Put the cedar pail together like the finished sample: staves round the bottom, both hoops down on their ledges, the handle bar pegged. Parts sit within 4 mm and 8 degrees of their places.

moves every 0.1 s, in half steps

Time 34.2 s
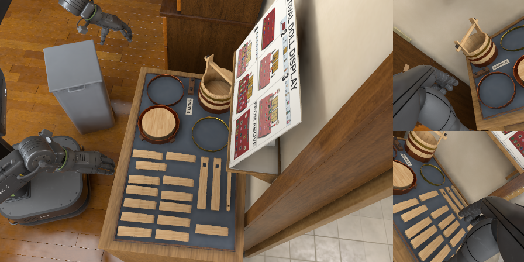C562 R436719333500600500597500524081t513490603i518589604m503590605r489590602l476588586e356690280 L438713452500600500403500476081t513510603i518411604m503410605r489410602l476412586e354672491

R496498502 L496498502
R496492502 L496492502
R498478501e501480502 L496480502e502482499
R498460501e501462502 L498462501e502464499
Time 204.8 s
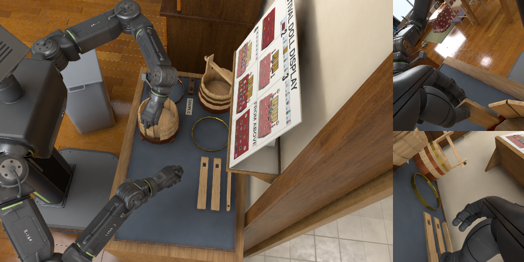C562 R497764340548587509560460569041t513512605i520566606m505566606r492534556l482533550e414742264 L470752390499600500546500589003t513468604i520453605m506453606r491464547l482465543e448707475

R572508500511570539500 L496500502
R572510500511568539500e582518580
R572510502509568540500e584504583 Le499494498
R572512502509568540500e585488585
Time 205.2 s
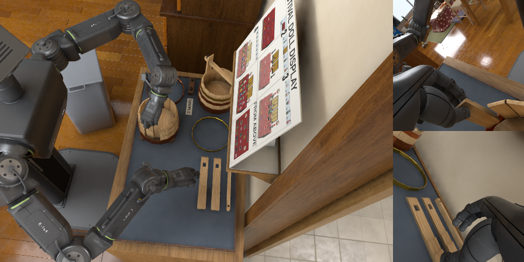C562 R509766340528596500589474538041t513512605i520566606m505566606r492534556l482533550e426747277 L470752391499600500546500589003t513468604i520453605m506453606r491464547l482465543e448707475

R570514501509566540500e584468579
R563522500510560538500e576452567
R554536500507552532500e563448556
R539564498504538522500e543462541
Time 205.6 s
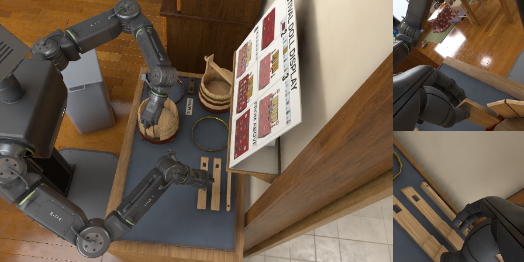C562 R519770340506600499600494504041t513512605i520566606m505566606r492534556l482533550e439741288 L470752391499600500546500589003t513468604i520453605m506453606r491464547l482465543e448706475

R523580497503524514500e521488530
R510564497501512506500
R501536497
R499512498
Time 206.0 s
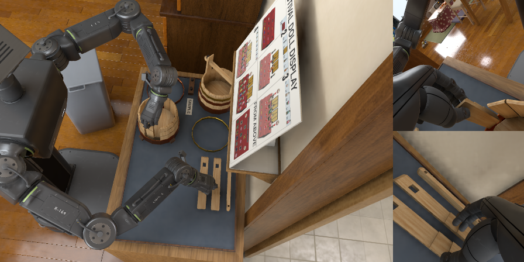C562 R522781340500600500600500493041t513512605i520566606m505566606r492534556l482533550e441739292 L470752391499600500546500589003t513468604i520453605m506453606r491464547l482465543e448706475

hold
hold
hold
R497500499 L496500500
R497504499 L493504504497502499500
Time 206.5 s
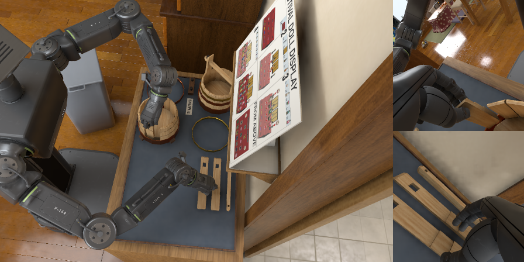C562 R522781340500600500600500493041t513512605i520566606m505566606r492534556l482533550e441739292 L470752391499600500546501589003t513468604i520453605m506453606r491464547l482465543e448706475

R497508499 L489506505
R499512498 L488506508496502500500
R499512498 L487506506
R499512498 L489508505496502502500
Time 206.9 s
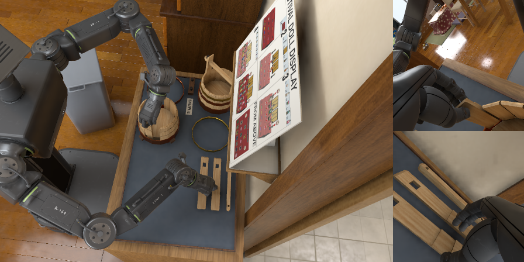C562 R522783340500600500600500493041t513512605i520566606m505566606r492534556l482533550e441740292 L468753392499600498547502588003t513468604i520453605m506453606r491464547l482465543e447707477

R497512499502502499500 L491510504
R497512499 L495512503t502488496r500499500
R497510499 L496512500
L497514499
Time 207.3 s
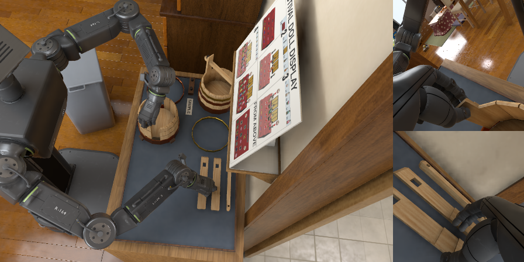C562 R522785340500600500600500492041t513512605i520566606m505566606r492534556l482533550e440741292 L467755392499600497547503588003t514468605i520453605m506454605r491464547l482465543e446708477

L497514499
L498514501
L496510502
hold
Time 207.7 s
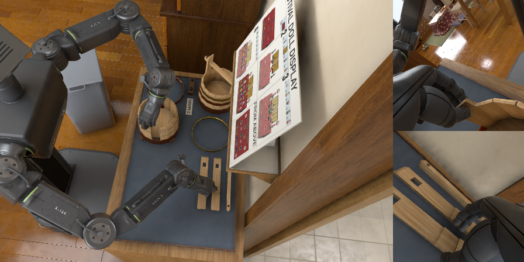C562 R522786340500600500600500492041t513512605i520566606m505566606r492534556l482533550e440741292 L467758392499600497547503588003t514468605i520453605m506454605r491464547l482465543e446709477

L497502499
hold
hold
hold
R497504499 L497508499
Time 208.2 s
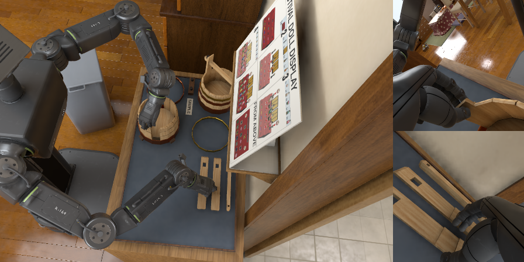C562 R522786340500600500600500492041t513512605i520566606m505566606r492534556l482533550e440741292 L467758392499600497547503588003t514468605i520453605m506454605r491464547l482465543e446710477

R497512499 L497520499
R497518499 L497528499
R497520499t500503500i500496500m500497500 L497530499t501491497i499504499m499505498
R497516499t500508500i500494500m500494500 L497522499t500497499i500501499m500502499
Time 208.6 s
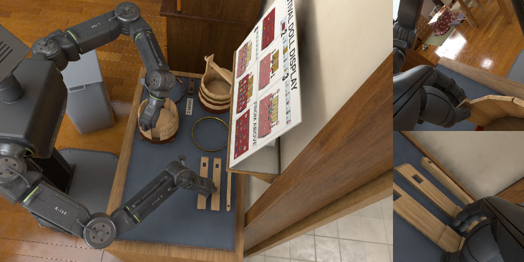C562 R522788339500600500600500492039t513513605i520565606m505565606r492534556l482533550e440743292 L467762392499600497547503588003t514468605i520453605m506453606r491464547l482465543e446712477

R499510498t500510500i500494500 L497512499t500501500i500499500m500499500
Rt500505500i500494500m500494500 L497506499t500501500i500499500
Rt500499500i500497500m500494500 Lt500502500i500498500m500498500
Rt500504499i499497499m500498499r500500499 Lt500502500i500497500m500498500
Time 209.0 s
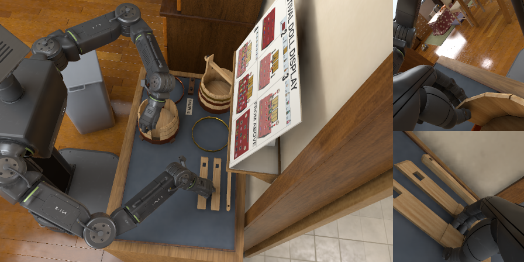C562 R522790339500600500600500492028t513518605i520559606m506559606r492534556l482533550e440743293 L467764392499600497547503588007t513471605i520451605m506452606r491464547l482465543e446712477

Rt501511497i499496498m500498498r500500498l500501498 L498494501t500505500i500494500m500494500r500501501l500500501
Rt501515496i499495498m500497498r500500497l501500498 L500474500498496501500t500506500i500494500m500493500r500500503
R496494502t501513497l501500498e501500502 L502452499500488504500r500501504l501502504e497476504
R492474502501500497500i499493499m499494499r500500498l501500498e501492493 L510444497501472511500r500503504l500501503e497470504
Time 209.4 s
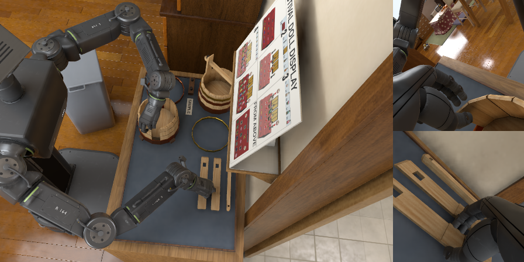C562 R522790339500600500600500492026t513521604i520559605m506560605r492534553l483533548e440743293 L468761392498600496545504589019t513476605i520445605m506445606r491464550l482466544e446711478

R487452504506500490500t501511498r500500498l500500498e494490479 L519448497503456519500r500502504l501501504
R474434511517500480500r500500498l500500498 L527460496504442525500r500501504l500501503
R457428517530502467500 L531468496504432527500r500499503l501501503
R441424525541502457500m500495498r500500498l500500498 L531472496505428529500t499500500r500500502
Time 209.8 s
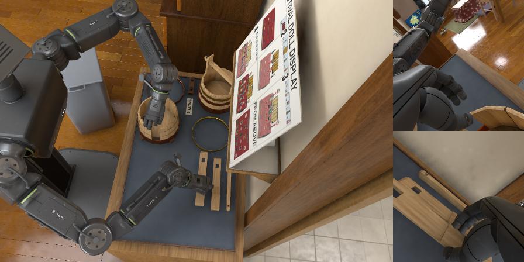C562 R519781341509599508599491491026t513520604i520559605m505559605r492534551l482533546e437743287 L471753392487599496517506598020t513477605i520444605m506444606r491466555l482467549e445707479

R430422530550502448500 L534474496505424529500r500500501
R423420534555502444500 L534474496504424531500e495472503
R421422535556502441500r500501498l500501499 L532474497504424531500
R422422537557502440500 L532474497504424531500
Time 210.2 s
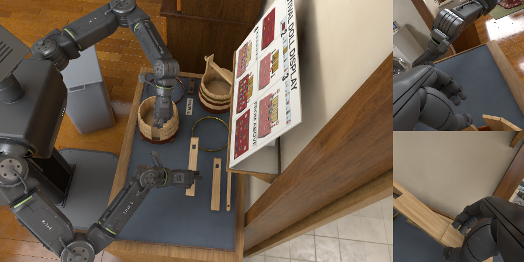C562 R509768347539586534592465483026t513520604i520559605m505559605r492534549l482533544e424750277 L477749391472596490473502596020t512477605i520444605m506444606r492466555l482468550e444703480

R426428535555500444500 L532474497506424530500
R445448525540500460500 L533474499506424530500
R469470513 L533474499505424529500e498462492
L533474499504424530500e497456490
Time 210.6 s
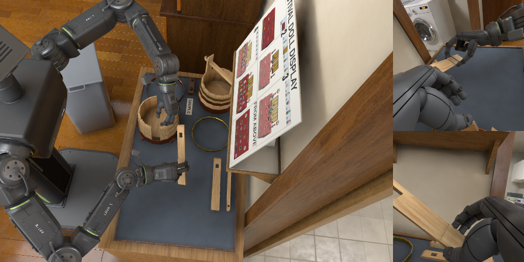C562 R500757352557563552581449472026t513520604i520559605m505559605r492534548l482534543e413759276 L482745390462590479436490576020t512477605i520444605m506444606r492466555l482467550e443697480

R495498503503500496500 L532476497504424530500
L530474498504424531500
L529474499506424530500
L529474499506424530500
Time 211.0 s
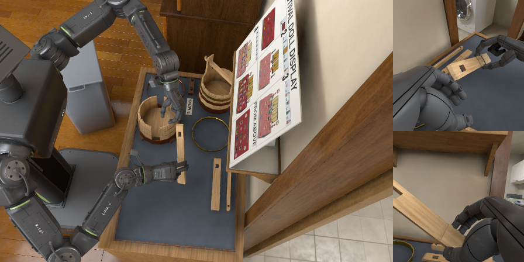C562 R500757353558562553581448472026t513520604i520559605m505559605r492534548l482534543e412760276 L487741390459584464413475542020t512477605i520444605m506444606r492466555l482467550e442690477

L529474499506422530500e504450471
L529474499506422530500e504448467
L529472499506424530500e505450462
L528474497506424530500e506454459
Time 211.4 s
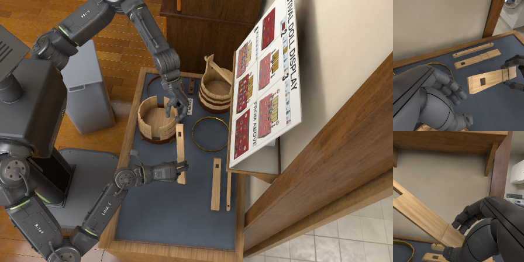C562 R500757353558562553581448472026t513520604i520559605m505559605r492534548l482534543e412760276 L492736389463578449409458501020t512477605i520444605m506444606r492466555l482467550e443682473

Rt500512497i500494499m500496499r500501499l500501499 L528474497505424529500e509458455
L527478496505426529500e510460453
L524482490505428529500
L517498480505438524500
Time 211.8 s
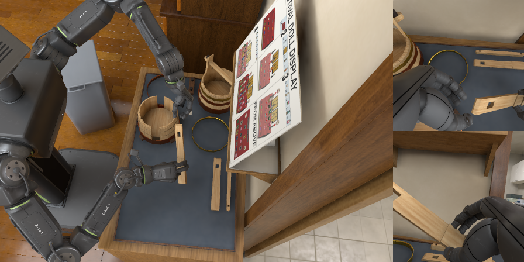C562 R500757353558562553581448472026t512520604i520559606m505559605r492535547l482535543e412760276 L498733388474574438426444464020t512477605i520444605m506444606r492466555l482467550e444675465

L510512470504450521500
L503516474502468513500
hold
hold
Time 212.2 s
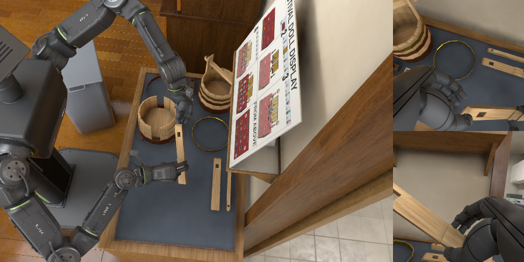C562 R500757352558562553581448472026t512520604i520559606m505559605r492535547l482535542e412760276 L499735384482573434441438448020t512477605i520444605m506444606r492466555l482467550e447673459

hold
hold
hold
L496508496497498499500
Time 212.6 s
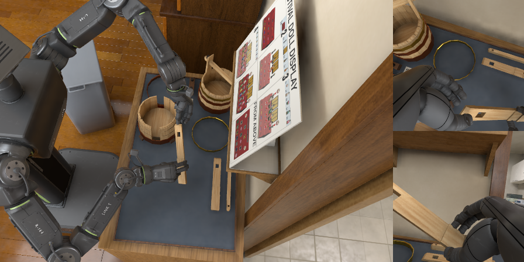C562 R500757353558562553581448472026t512520604i520559606m505559605r492535547l482535542e412760276 L499735384482573434441438447020t512477605i520444605m506444606r492466555l482467550e447673459

L491518491496498500500
Rt502511497m500495498r499501500 L489528487494498501500
L488528486494498501500t500496500i500502500m500504500
L492522488t500494500i500505500m500506500
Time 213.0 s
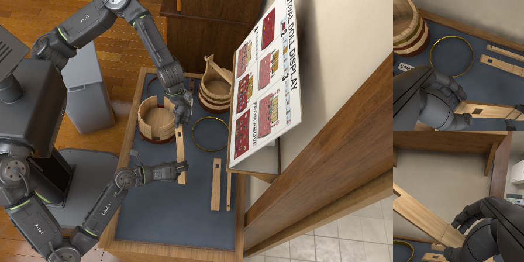C562 R500757353558562553581448472026t512520604i520559606m505559605r491536547l482535542e412760276 L498739381483571432442436449017t512475605i520445605m506446606r492466555l482467550e448675459

L494514492m500506500
L496506496497500499500t500495500i500505500m500506499
Lt500495500i500505500m500506499
Lt500495500i500505500m500506500
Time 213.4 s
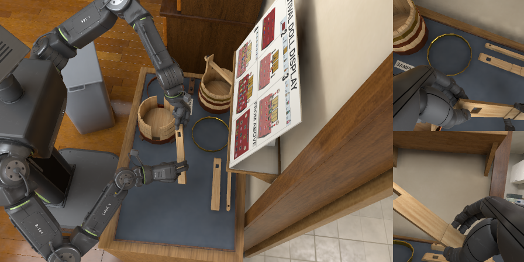C562 R500757352558562553581448472026t512520604i520559606m505559605r491536547l482535542e412760276 L498740381483570431442436449005t512470605i520452605m506453606r492466555l482467550e448675459

Lt500499500i500505500m499500500
Li500506500
Rt502509498i499495499m500496499 Lt501492498i499502499m499504498
Rt501503500i500498500m500499500 Lt501487496i498503498m500506498r500500498l500499499
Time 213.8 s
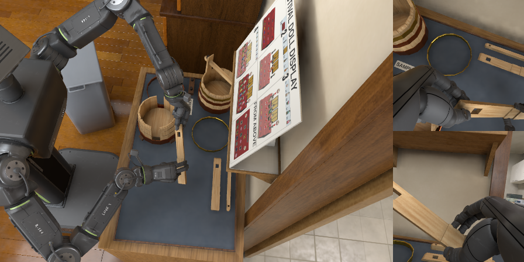C562 R500757352558562553581448472026t512520604i520559606m505559605r491536547l482535542e412760276 L498740381483570431442436449004t512470605i521454606m505454605r492466555l482467550e448675459

Rt500499500i500501500m500501500 Lt502483494i498504497m500507497l500500498
Rt500499500i500501500m500501500 Lt502485495i498506497m500507497r500500497l501500498
Rt500499500i500502500m500502500 Ll501500498
Rt500498500i500503500m500503500 Lr500500498l501500498
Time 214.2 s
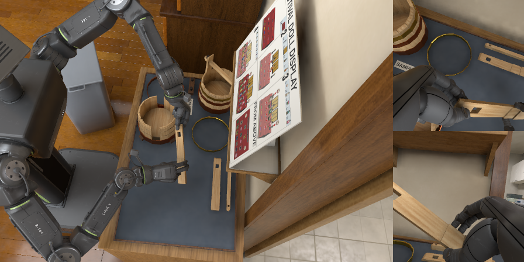C562 R500757353558562553581448472030t512518604i520561606m505561605r491536547l482535542e412760276 L498740381483570431442436449002t513468605i519453605m506454606r492466552l483467547e448675459

Rt500494500i500507500m500506500r500499501l500500501 Li499506498r500500498l500500498
Rr500500503
Rr500500504l500499503 Lr500500498l500500498
Rr500499502l501498505
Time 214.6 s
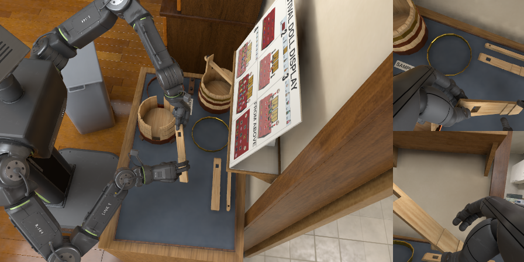C562 R500757353558562553581448472042t512513604i520567606m506567605r491536550l481534545e412760276 L498740381483570431442436449003t513469605i520453606m506454605r492467550l482467545e448675459

Rr501498504 Lt500486495r500500498l500499498
R498498501l500500503
R496494496r500499504l500500501
R477476471r500500502l500500501e488474466 Lr500499499l500499499
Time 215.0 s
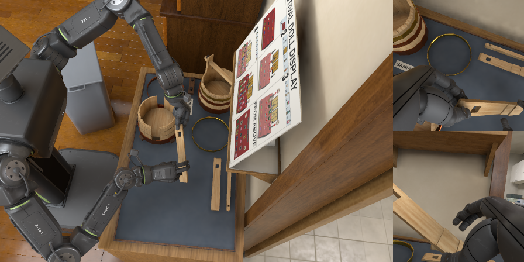C562 R499757352558562553581448472042t512512604i520567606m506567605r492533555l482533548e412760276 L498740381483570431442436449003t513469605i520453606m506454605r492467549l482466543e448675459

R460458442l501500502 L497494504501504497500
R462458419497500504500r500500501l500500501 L492476515505522488500e488490513
R482474411491498509500i500499500l500500501 L487454527509542478500e477486529
R526500431479498521500 L483440538512558470500r500499499e470486542
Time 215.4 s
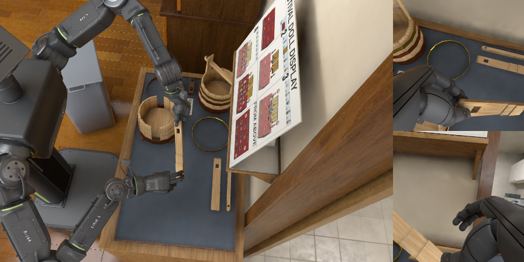C562 R495752339556565551582450473042t512512604i520567606m506567605r492534556l482533550e406751265 L497736383479574436431442456003t513469605i520453606m506454605r492466548l482465543e446674461

R568520457468498534500 L481434543513564467500
R605534486458498546500 L482432545514566466500
R623542505450498552500 L480432546514568466500
R631546517445498556500 L479432544514568466500
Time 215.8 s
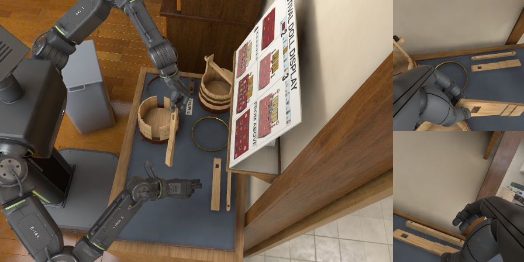C562 R512759336537586534593467484042t512512604i520566606m506567605r492534556l482533550e419742268 L494725391473583452410461483003t513469605i520453606m506454605r492465547l482465543e440673469

R631548522444496557500 L478432545514568466500
R623552522447496555500 L477432543514568466500e466506544
R608562520453496548500 L475432544514568466500e466506539
R580582516464498536500 L474434542514568466500
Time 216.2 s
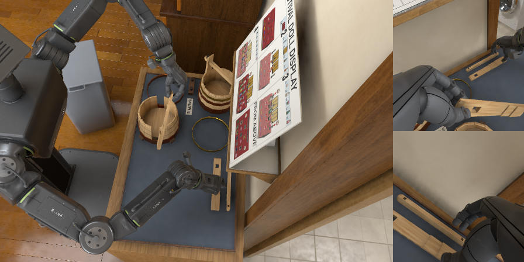C562 R531769338507599508599493492042t512512604i520566606m506567605r492534556l482533550e441734288 L490715399475592469404479518003t513469605i520453606m506454605r492465547l482465543e434674477

R550596511475500521500 L475438544514568466500
R522578504 L476450541513568467500
R507546501493500504500 L476462541514568466500t499487495m499507497r499499500
L474476542514568466500
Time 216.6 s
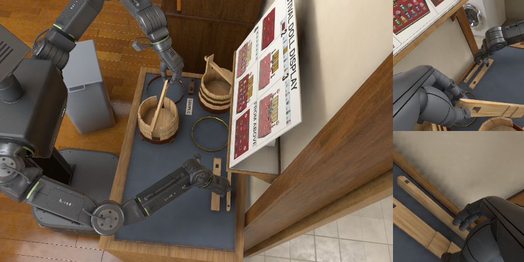C562 R535780338500600500600500492042t512512604i520566606m506567605r492534556l482533550e447735300 L487707406485598485415495552003t512469605i520453605m506454605r491464547l482465543e430677483

L474484542514568466500e477530534
L474490542514568466500e476530532
L474492542514568466500e476532532
L475492544514568466500e477532529
